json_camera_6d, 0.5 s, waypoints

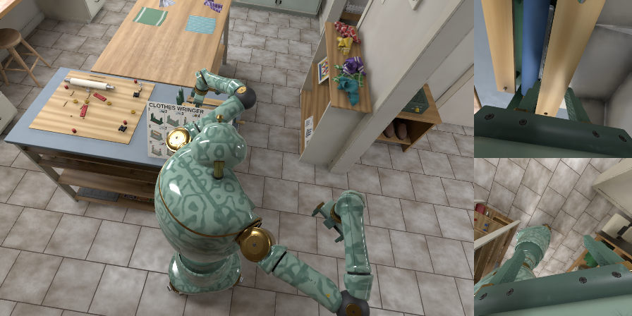R 336 257 998, -8 54 84, 59 70 -39, 110. L -212 -273 1424, -27 51 82, -13 83 -55, 45. Base. Camera 1219, 9 -54 -84
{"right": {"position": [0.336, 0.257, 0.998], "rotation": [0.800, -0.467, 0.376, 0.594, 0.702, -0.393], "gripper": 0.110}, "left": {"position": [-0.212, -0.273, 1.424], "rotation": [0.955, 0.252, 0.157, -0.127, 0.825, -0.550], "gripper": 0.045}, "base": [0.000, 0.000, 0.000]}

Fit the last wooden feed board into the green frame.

{"right": {"position": [0.336, 0.257, 0.998], "rotation": [0.800, -0.467, 0.376, 0.594, 0.702, -0.393], "gripper": 0.110}, "left": {"position": [-0.214, -0.259, 1.446], "rotation": [0.955, 0.251, 0.157, -0.128, 0.827, -0.548], "gripper": 0.035}, "base": [0.000, 0.000, 0.000]}
